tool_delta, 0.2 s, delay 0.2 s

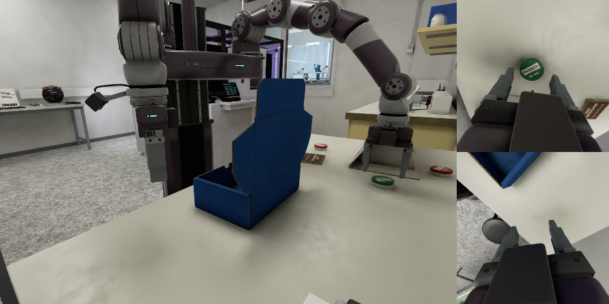R -142 157 429, 0 100 0, 37 0 -93, 64. L 425 237 611, 0 100 1, -79 0 61, 76. Base. Camera 283, 0 28 96, 100 2 0

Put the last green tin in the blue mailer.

R500500500 L505496519500501500500 B500500500
